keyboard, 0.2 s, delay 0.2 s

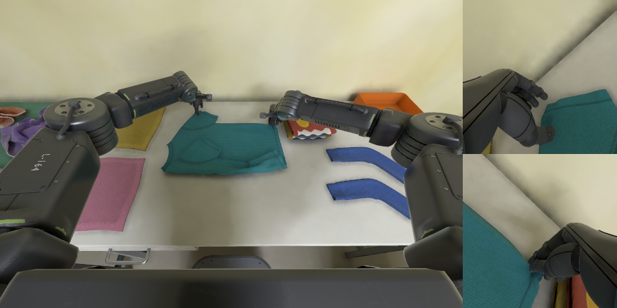R 163 498 509, 0 100 5, 0 -5 100, 0, tips 14 38 105, 19 44 106, 4 43 106, -11 38 102, -23 40 92. L -140 494 590, 0 100 2, 0 2 -100, 38, tips 10 -13 103, 21 -65 108, 3 -63 106, -10 -64 102, -23 -64 92. Base. Head 0 54. Camera 1311, 0 81 58, 100 0 0

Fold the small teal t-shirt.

L> x1 thumb 1 -1 1 index -1 3 -2
